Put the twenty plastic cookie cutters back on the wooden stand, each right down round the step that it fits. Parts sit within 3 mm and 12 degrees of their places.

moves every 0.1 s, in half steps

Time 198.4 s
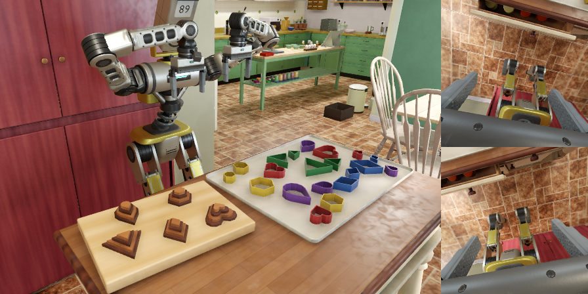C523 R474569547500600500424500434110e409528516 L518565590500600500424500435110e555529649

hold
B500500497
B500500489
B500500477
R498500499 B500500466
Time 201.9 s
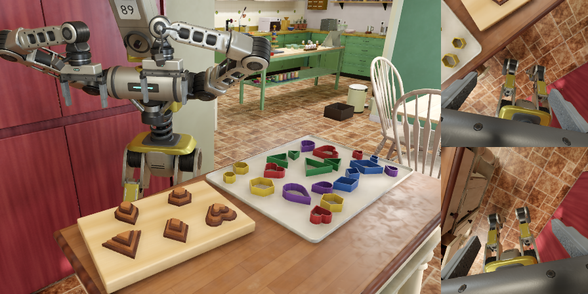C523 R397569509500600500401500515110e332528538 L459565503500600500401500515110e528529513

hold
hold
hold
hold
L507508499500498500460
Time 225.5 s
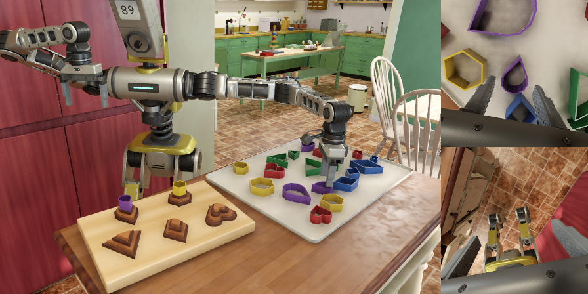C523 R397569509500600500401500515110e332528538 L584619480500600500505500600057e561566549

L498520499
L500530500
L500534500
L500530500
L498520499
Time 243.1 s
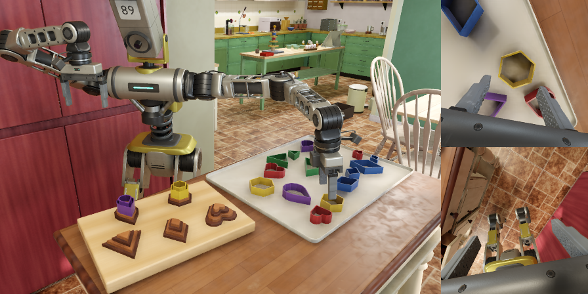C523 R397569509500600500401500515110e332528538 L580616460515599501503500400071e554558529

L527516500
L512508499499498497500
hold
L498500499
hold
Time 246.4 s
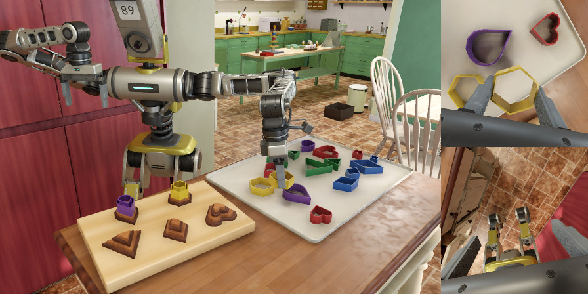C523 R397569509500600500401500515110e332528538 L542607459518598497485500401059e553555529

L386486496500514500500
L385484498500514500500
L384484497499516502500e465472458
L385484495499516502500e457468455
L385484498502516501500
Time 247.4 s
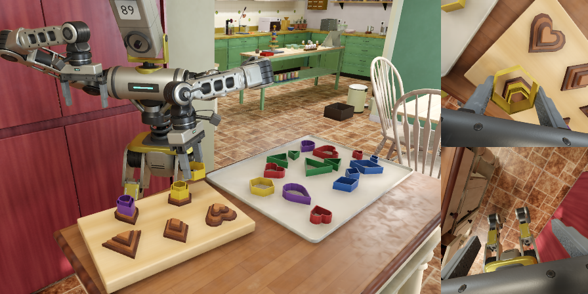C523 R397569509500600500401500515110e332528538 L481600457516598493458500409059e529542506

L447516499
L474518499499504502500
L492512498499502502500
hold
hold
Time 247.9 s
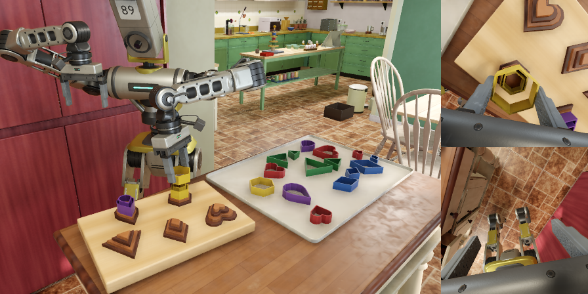C523 R397569509500600500401500515110e332528538 L474604457515598492455500411059e524543503

L500500500
L500502500
L500512500
L500524500
L500534500
L500538500
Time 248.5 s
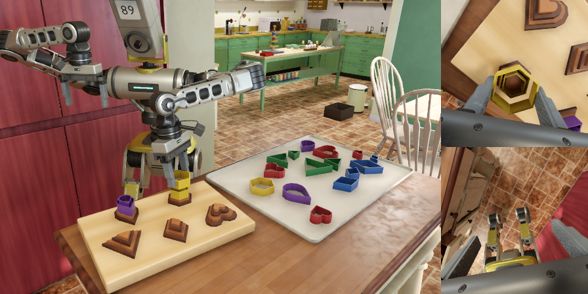C523 R397569509500600500401500515110e332528538 L474608457516598492455500411059e524545502

L500540500
L500540500
L500532500
L500522500
L500514500
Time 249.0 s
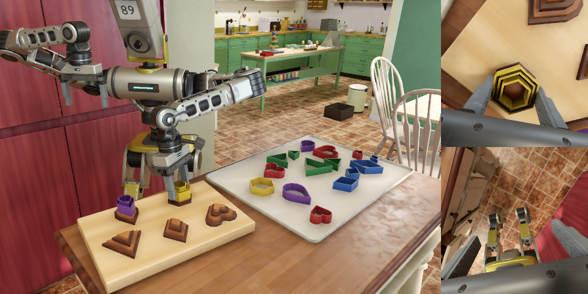C523 R397569509500600500401500515110e332528538 L474617457516598492455500411059e524549501

L500508500500500500510
L500504500500500500507
hold
hold
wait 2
L500490500
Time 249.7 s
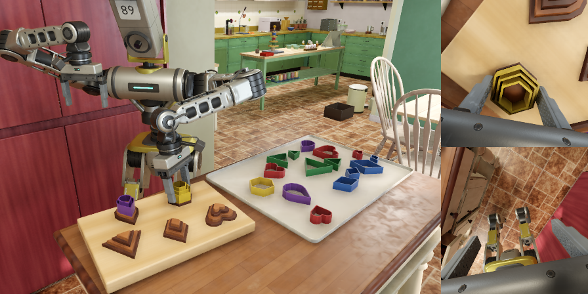C523 R397569509500600500401500515110e332528538 L474618457516598492455500411066e524550501

L500476500e498484504
L502456501e501476507
L509442504e509474513
L539444517501500503500e539482530
L572456530504500506518e570494549
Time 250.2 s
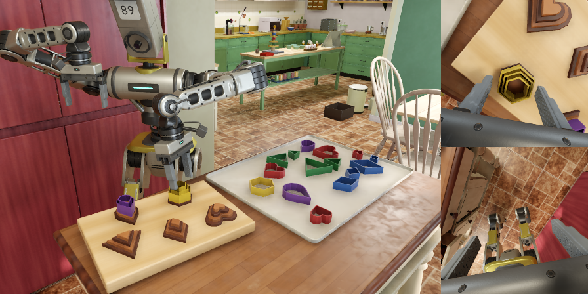C523 R397569509500600500401500515110e332528538 L477607458515599492455500411066e527545504

L594480539505500507500e587508564
L602502543504500506500
L603518543504500506500
L603526543505500507500
L603528543505500507500
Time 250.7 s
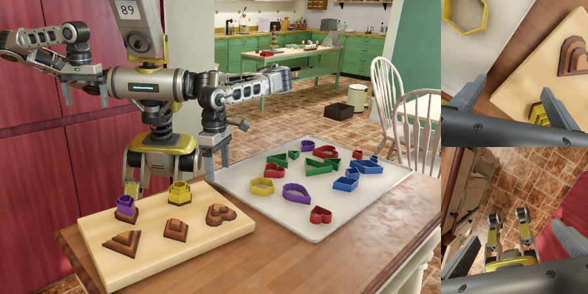C523 R397569509500600500401500515110e332528538 L503607469508600496455500411084e549552524

L602528543504500506500
L600528542504500506500
L594530539504500506500
L580530532504500506500
L563528526505500504500
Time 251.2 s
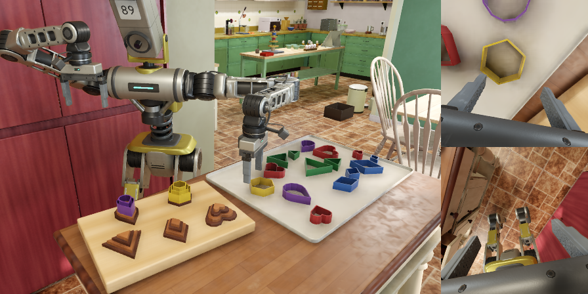C523 R397569509500600500401500515110e332528538 L528615480501600499455499411084e560564545

L540522517
L522518509
L509510504500500500500
hold
hold
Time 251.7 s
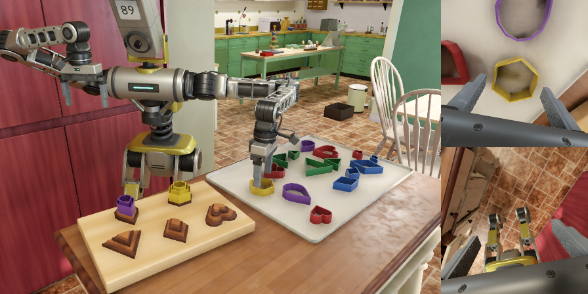C523 R397569509500600500401500515110e332528538 L534619483500600500455500411084e561566549

hold
L499510497
L499520497
L498530499
L500534500
L500530500
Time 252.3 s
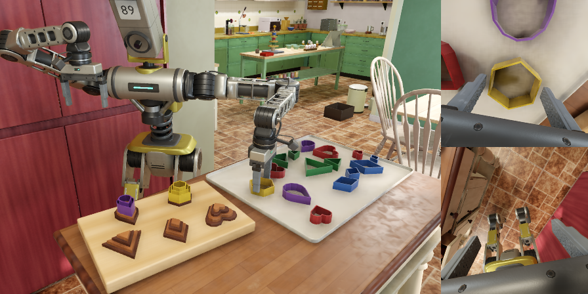C523 R397569509500600500401500515110e332528538 L534625482500600500455500411084e561567549

L501520498
L500510500
hold
hold
L500498500500500500484
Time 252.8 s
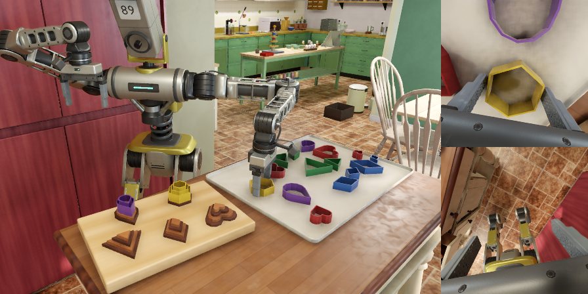C523 R397569509500600500401500515110e332528538 L534627482500600500455500411084e561567549

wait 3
L500500500500500500496
hold
hold
L500492500
L498480499
L493460497
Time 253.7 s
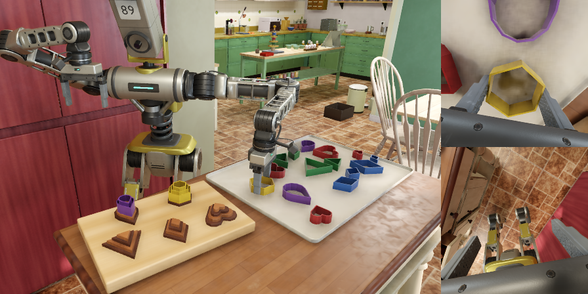C523 R397569509500600500401500515110e332528538 L534625482500600500455500411071e561567549

L483444494
L458438482
L430440470
L411448464e472452429
L402456459
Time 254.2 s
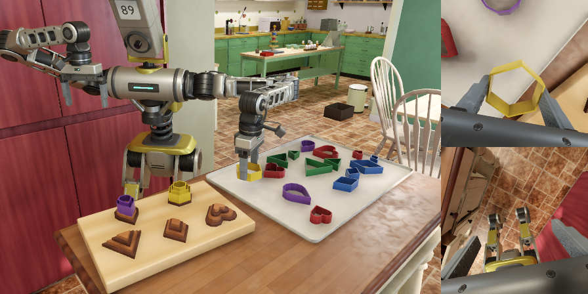C523 R397569509500600500401500515110e332528538 L521611477500600500454500411071e558560538

L398462457
L396470458
L397472457
L397472457e436458431
L398478457e428462434
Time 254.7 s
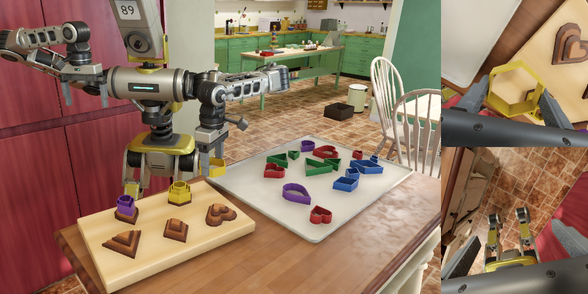C523 R397569509500600500401500515110e332528538 L493602465500600500455501411071e543548517

L404486460e427472440
L418500467
L437512474
L461520483
L482520491
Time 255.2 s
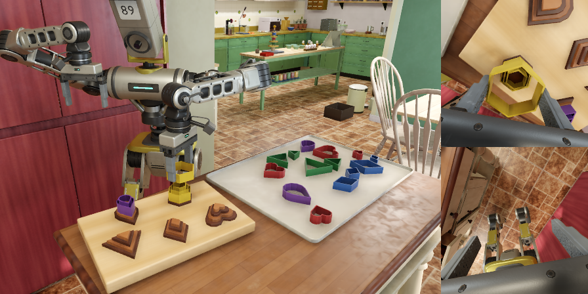C523 R397569509500600500401500515110e332528538 L474602457500600500455501411071e528544505

hold
L500504500
hold
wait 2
L500510500500498500500
L500524500
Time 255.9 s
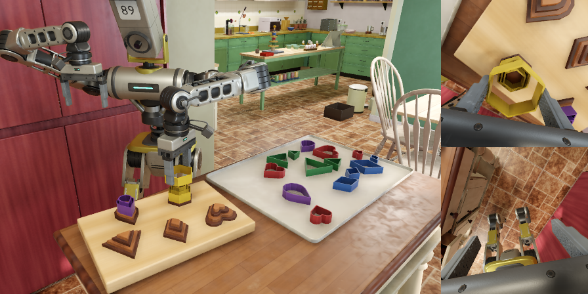C523 R397569509500600500401500515110e332528538 L473605457500600500455500411071e527545504

L502538501
L502546501
L500552500
L500550500
L500538500e497508496
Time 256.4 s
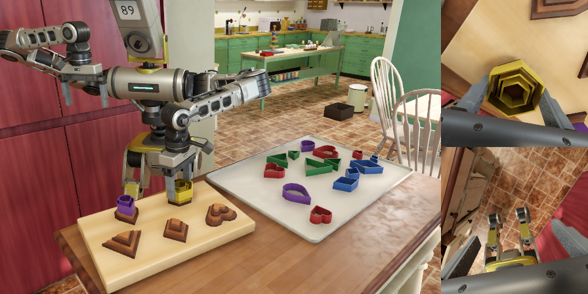C523 R397569509500600500401500515110e332528538 L473617457500600500455500411071e528551503

L500524500
L498512499
L500508500500500500510
L500502500500500500507
L500500500
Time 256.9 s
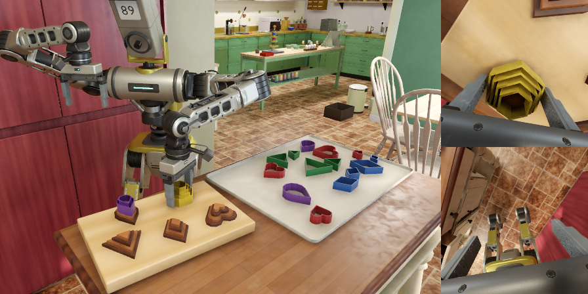C523 R397569509500600500401500515110e332528538 L473620457500600500455500411080e527551503

hold
hold
hold
L500490500
L500476500
L500454500
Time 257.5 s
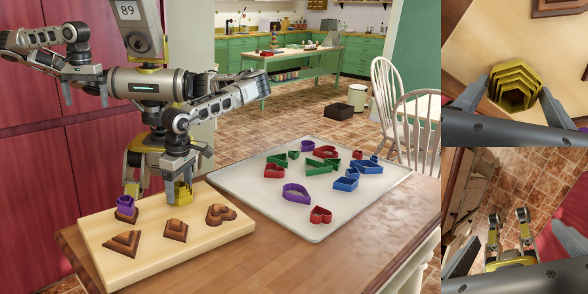C523 R397569509500600500401500515110e332528538 L473617457500600500455500411078e527550503

L504440502500502500500
L521440508498514499500
L538452514499528497492
L549470519499538497500
L550484520499540497500
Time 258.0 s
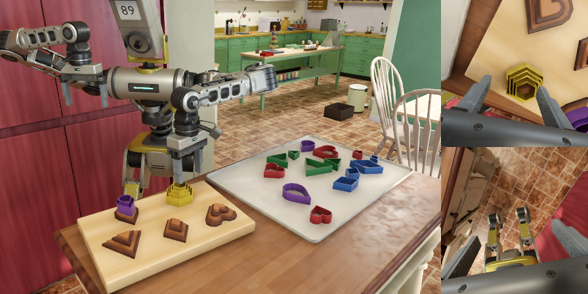C523 R397569509500600500401500515110e332528538 L481605460501600499437500422070e533547508

L550494520499540497500e538500532
L550498520499540497500
L550502520497540496500
L553506519497540496500
L551508518498540499500
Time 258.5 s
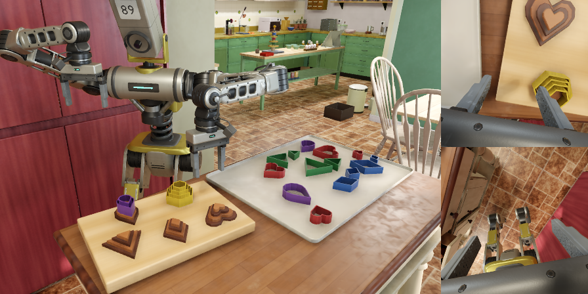C523 R397569509500600500401500515110e332528538 L495605465502600496413500450070e544549518

L551508518498540499500
L550508520498540499500
L550506520496540498500
L550506520496538498500
L551508518498538499500
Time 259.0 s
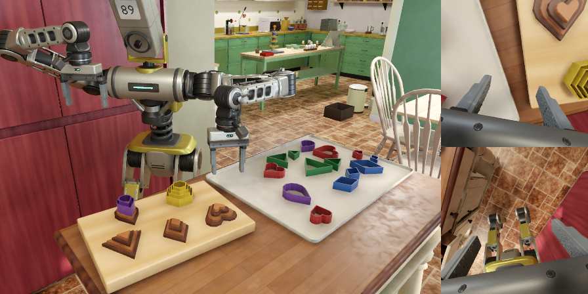C523 R397569509500600500401500515110e332528538 L509607471501600492401500484070e553555529

L550508520498540499500
L552508521498540499500
L552508521498540499500
L551508518497540501500
L551508518497540501500
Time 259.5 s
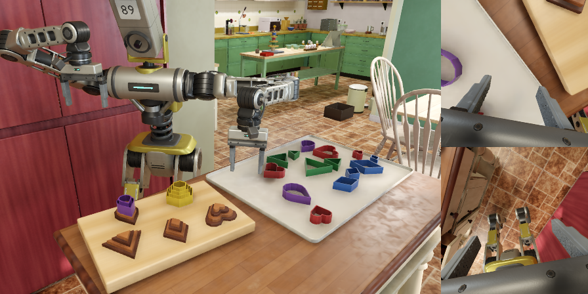C523 R397569509500600500401500515110e332528538 L522609476497599490402499521070e559562542

L550508520496540500500
L550508520497540501500
L550508520497540501500
L551508518498540499500
L550508520498540499500
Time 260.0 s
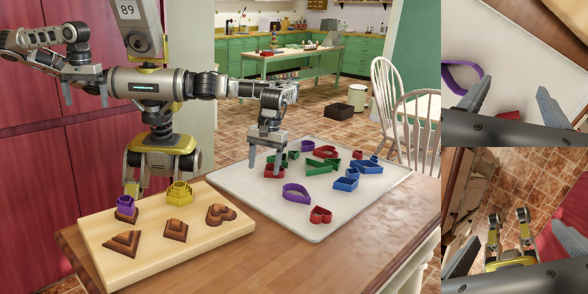C523 R397569509500600500401500515110e332528538 L536611481493599489417500555070e562568554

L550508520497540501500e500526531
L550508520498540504500
L551508518499542502500
L551510518497542501500
L550510520497540501500
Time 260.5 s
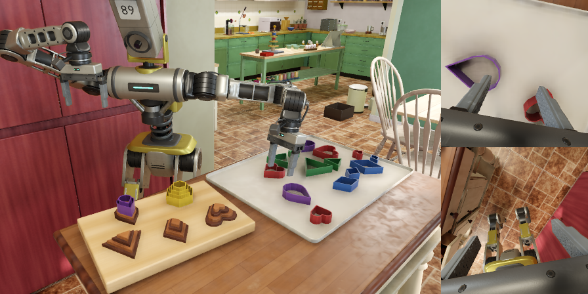C523 R397569509500600500401500515110e332528538 L549613486487599491442500582070e563573561

L549512519499538502500
L541514516499532502500
L534514512499526502500
L524514510500518500500
L514512507500512500500
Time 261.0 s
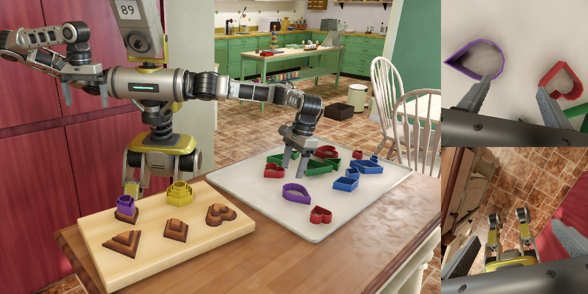C523 R397569509500600500401500515110e332528538 L558616490484598494463500593070e563574564

hold
hold
hold
B499500503
B499500513
B500500528
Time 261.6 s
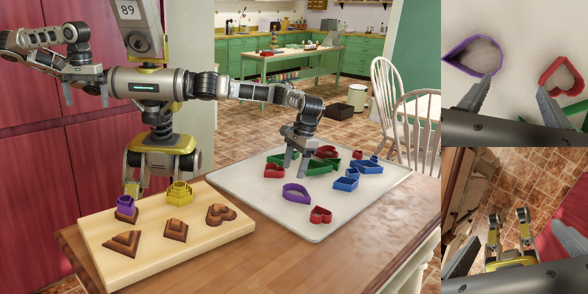C523 R398569509500600500401500514110e332528537 L560617492484598494464500593070e563574566

L502502501 B501500543
R503500499 B500500555
L504502502 B500500564
R502500501 L503500504 B500500570
B500500574
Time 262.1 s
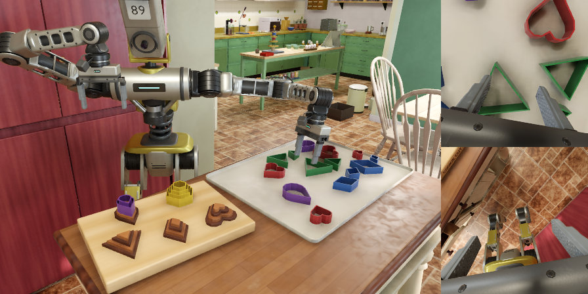C523 R415569503500600500400500493110e345528516 L577617520485598490445500584070e564574593

B500500574
B500500571
B500500565
B500500556
B500500544
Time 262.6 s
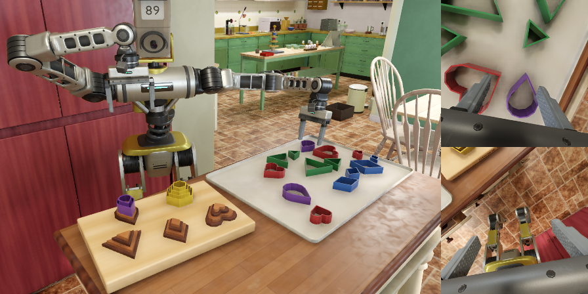C523 R436569500500600500405500468110e365528496 L589617557488598487426500567070e558574625

L499500497 B500500530
R498500499 B500500516
L500500496
R498500499 L499500497
hold
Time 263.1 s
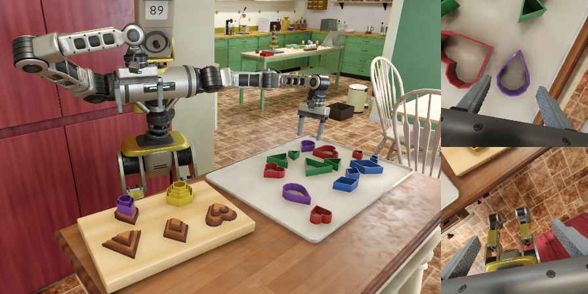C523 R441569500500600500407500463110e370528492 L590617566489598486422500563070e556574632

hold
L500502500
L500514496
L499526493500502500500
L498534495
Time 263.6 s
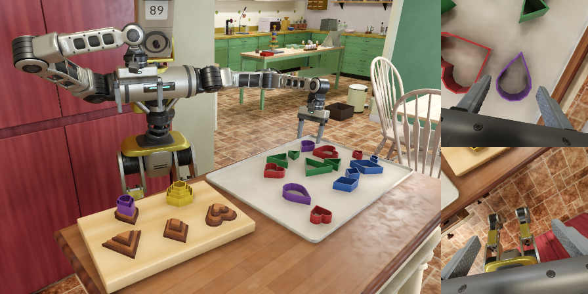C523 R441569500500600500407500463110e370528492 L590621565489598487423500564070e556574631

L499536497
L500530500
L500520500
L500510500
hold
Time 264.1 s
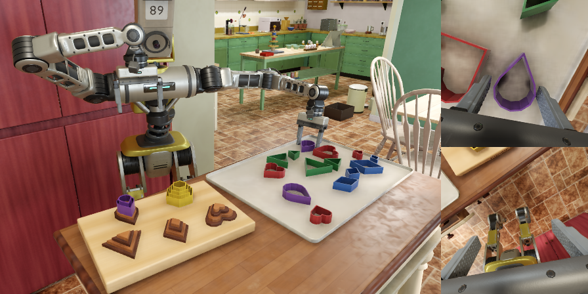C523 R441569500500600500407500463110e370528492 L590627564489598487423500564070e556574632

hold
L500500500500500500484
hold
hold
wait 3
L500486500
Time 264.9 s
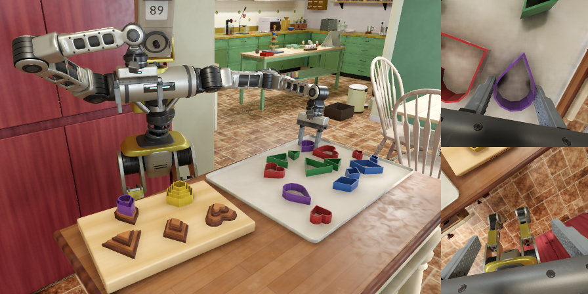C523 R441569500500600500407500463110e370528492 L590627564489598487423500564057e556574632

L500468500
L498440499
L493422492500496500500
L473430465500482500500
L454452435500468500500
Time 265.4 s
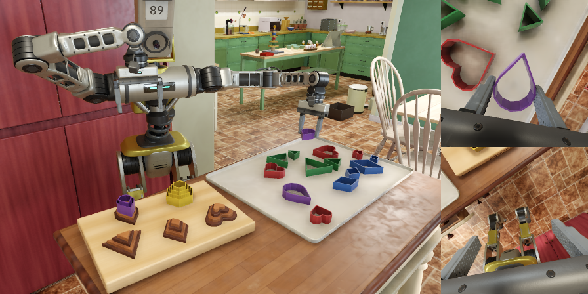C523 R441569500500600500407500463110e370528492 L588612562490598486420500559057e557572630

L443472421500462500500
L441482420500460500500
L441486420499458502500
L441488420499458502500
L441488420499460502500
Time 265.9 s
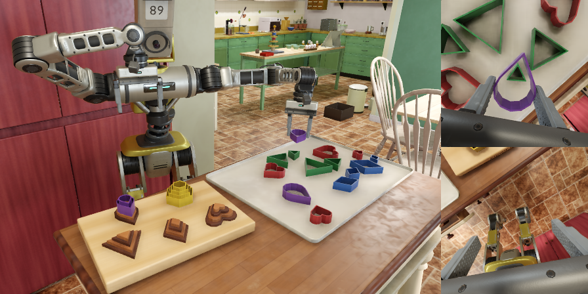C523 R441569500500600500407500463110e370528492 L572607540496599483404500527057e562566619

L441488420500460500500
L441488420500460500500e513462431
L441488420500460500500e511458423
L443484421497458501500e504454422
L441488420497458501500e499458415
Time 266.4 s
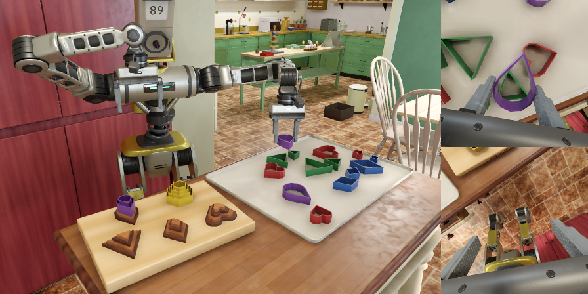C523 R441569500500600500407500463110e370528492 L556604519502599483400500490057e565556600

L443486421500460500500
L441488420500460500500
L441486420497460501506
L440488422497460501500
L443486421500460500500
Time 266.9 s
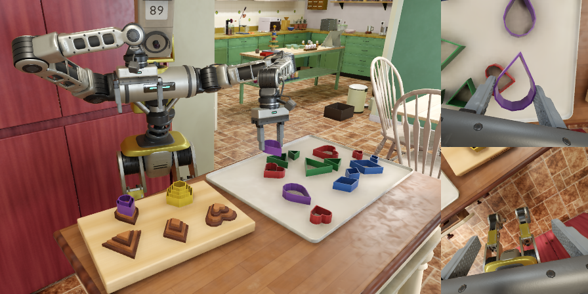C523 R441569500500600500407500463110e370528492 L541600498508598484411500455057e561547575

L441488420500460500500e453470404
L441488420500460500500e446472409
L443486421498460499500e440480413
L442488423498460499500e433488414
L442490423498460499500e426494418
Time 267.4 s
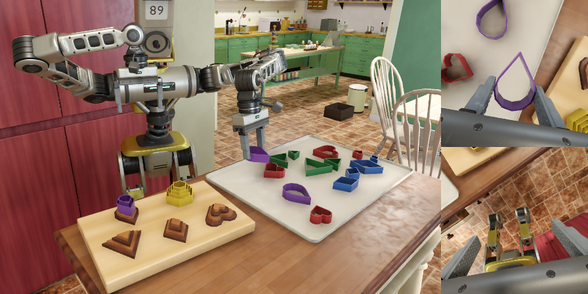C523 R441569500500600500407500463110e370528492 L525597477513598489433501425057e546541550

L444494426499462502500e425500426
L452498434499468502500
L465504452498476499500
L478510472498486499500
L493508488
